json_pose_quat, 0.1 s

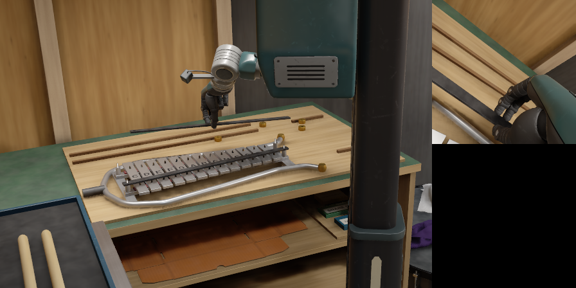R 308 -493 110, 2 -4 -100, 46 -89 5, 11, tips 15 34 124, 24 61 125, 6 61 125, -10 43 56, -22 42 51. Base. Camera -10 1125 692, 18 -91 -37, -98 -17 -5
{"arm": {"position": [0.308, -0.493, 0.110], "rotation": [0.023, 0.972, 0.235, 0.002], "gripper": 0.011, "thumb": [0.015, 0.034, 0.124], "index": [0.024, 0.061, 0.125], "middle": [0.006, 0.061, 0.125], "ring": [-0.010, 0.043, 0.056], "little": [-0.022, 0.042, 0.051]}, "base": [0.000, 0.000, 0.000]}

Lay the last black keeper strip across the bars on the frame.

{"arm": {"position": [0.321, -0.442, 0.109], "rotation": [0.021, 0.974, 0.227, 0.001], "gripper": 0.000, "thumb": [0.016, 0.049, 0.119], "index": [0.023, 0.054, 0.123], "middle": [0.006, 0.053, 0.122], "ring": [-0.010, 0.043, 0.055], "little": [-0.021, 0.041, 0.052]}}
